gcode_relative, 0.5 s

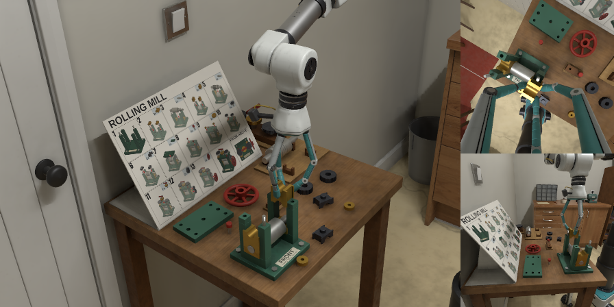R 458 -19 155, 5 10 -99, -38 -92 -11, 28, tips 0 -32 204, 14 5 199, -14 5 199. Base. Camera 198 1083 972, 28 -79 -54, -95 -30 -6

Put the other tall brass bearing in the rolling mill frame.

G91 G1 X0.0 Y0.6 Z-51.4 A0.0 B0.0 C0.0 S12.7
